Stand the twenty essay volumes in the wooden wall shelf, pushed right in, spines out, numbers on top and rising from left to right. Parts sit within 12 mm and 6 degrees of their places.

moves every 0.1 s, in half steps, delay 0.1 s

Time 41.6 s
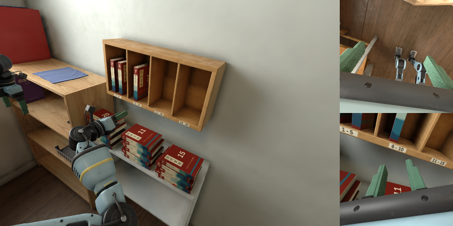C531 R456604403549500587571441460036e476627299 L328618414500600500593500463110e257581390

R471588464464500436500e509500477
R476586472464500436500
R482588483464500438500
R487582492467498445500
R492564499476498458500
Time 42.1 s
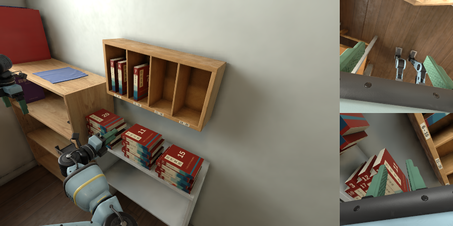C531 R449627394549500587523404487036e477629293 L328618413500600500593500463110e257581390

R496542501484500471500
R500522502492500487500
hold
hold
hold
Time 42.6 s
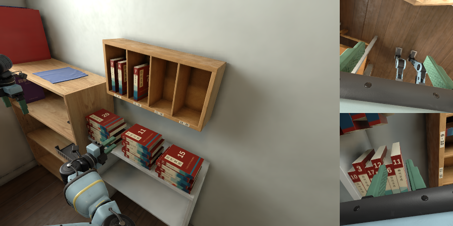C531 R447637394548501588500400501036e476630292 L328618414500600500593500463110e257581390

R508498517e500490512
R517496535500502500500
R523498550
R527500554
R527500550
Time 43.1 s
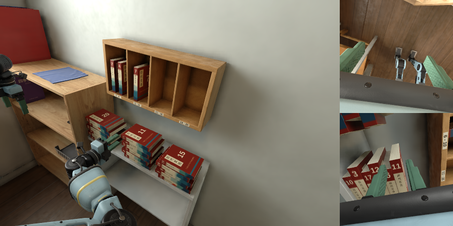C531 R451637401549501587500400501036e476629296 L328618414500600500593500463110e257581390

R524498542
R516498529
R510500518500500500464
hold
R502500502
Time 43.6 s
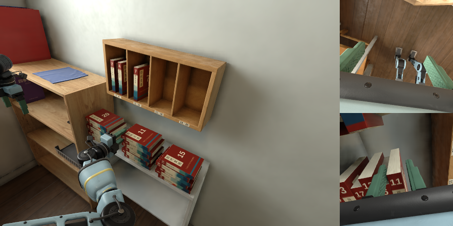C531 R456637411549501587500400501033e474629300 L328618414500600500593500463110e257581390

hold
hold
hold
R497488494
R492474487500500502500e511484495
R487446474507500509500e513478492
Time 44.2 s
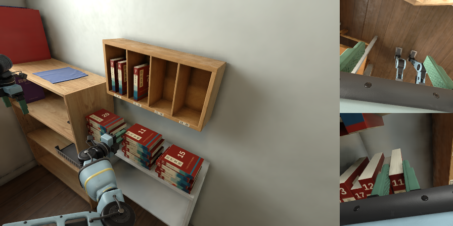C531 R456637410549501587501400501024e474628300 L328618414500600500593500463110e257581390

R485420466513500520500e516480486
R495394463523500536500e519478480
R509376463531500551500e519472480
R525364467538502558500e519466482
R532364474538502560500e516468488
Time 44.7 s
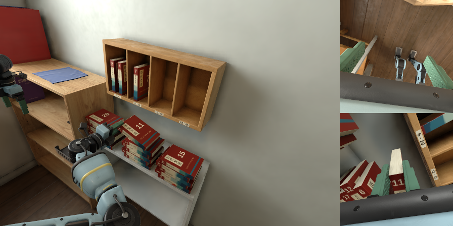C531 R455614402549503587530406486024e479622296 L328618414500600500593500463110e257581390

R538368477538502560500e513470492
R542368476538502560500e510470497
R544372474538502560500e508472501
R544374474538502560500e505472509
R542378474538504558500e499474518
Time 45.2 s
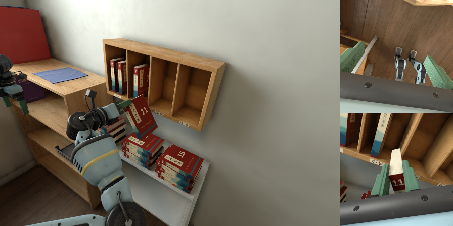C531 R465580395549502587575448459024e482614295 L328618414500600500593500463110e257581390

R540386475535504555500e497474524
R531414482526502542500e497480520
R520444487518500527500
R511472493510500512500
hold
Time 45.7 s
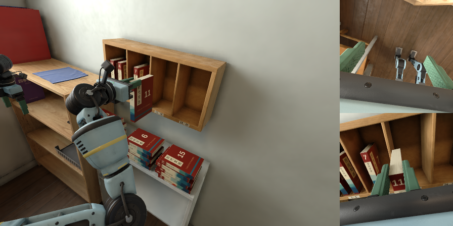C531 R474555390550502587587498450024e481608300 L328618414500600500593500463110e257581390

R500498500
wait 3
R498498500
R498500500
R498500500502500500500
hold
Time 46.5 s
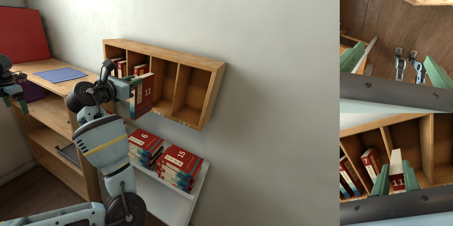C531 R475554390550502587587500450024e481607300 L328618414500600500593500463110e257581390

hold
R510496518
R521496537
R532500559
R539504570
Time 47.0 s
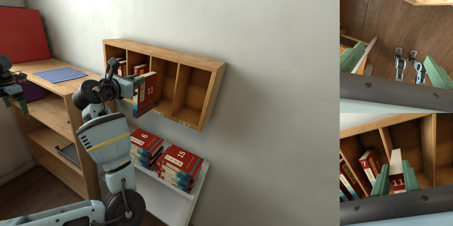C531 R478554395550502587587500450024e480608302 L328618414500600500593500463110e257581390

R538504572e483494534
R533502567e483490532
R521498551e484492530
R509500538502500500500e486494524
R501502520
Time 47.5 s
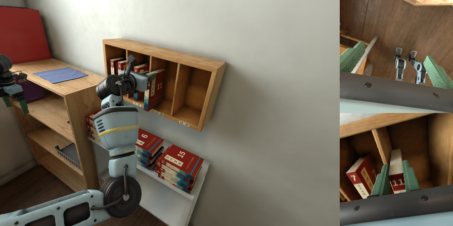C531 R486555412550502586586500450024e476607311 L328618414500600500593500463110e257581390

R499506510500500500515
R497506504502500502512
hold
hold
R499502496
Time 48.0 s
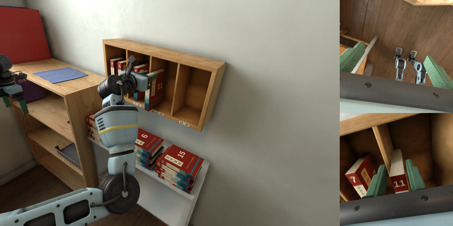C531 R486556415550502586586501450036e475607313 L328618414500600500593500463110e257581390

R489508478
R482516459500500498500
R489530452
R504540458500500498500
R516540474
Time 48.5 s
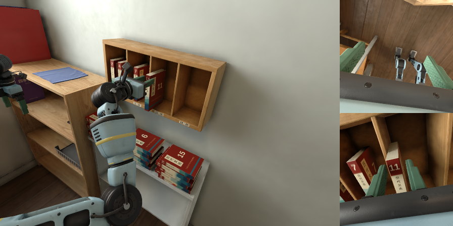C531 R483561406550501586586501450036e477611307 L328618413500600500593500463110e257581390

R521530491
R524518514
R524506534
R522500542e493490521
R522500542
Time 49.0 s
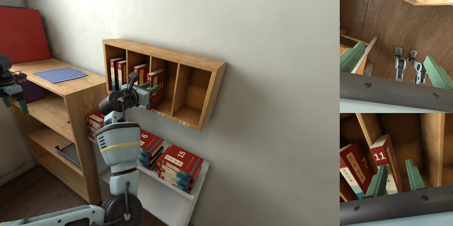C531 R489566408550501586586500450035e479614303 L328618413500600500593500463110e257581390

R520500531
R511500520
R505500509
hold
hold
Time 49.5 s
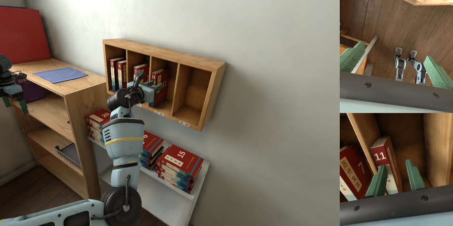C531 R492566414550501586586500450035e477613307 L328617413500600500593500463110e257581390

R495500489
R487506474500502498500
R482532455495502489500
R480562441489500480500
R481592431479500463500e531524397
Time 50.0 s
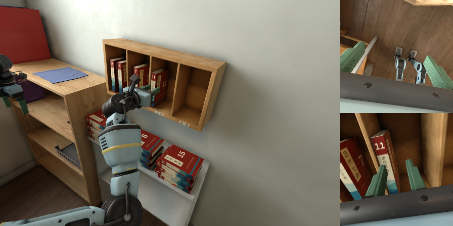C531 R489571407551500586586494449036e479615302 L328618414500600500593500463110e257581390

R484612427471500447500e531512379
R486622427466498441500
R488626430462498438500
R489626436463498434500
R492624440463498432500
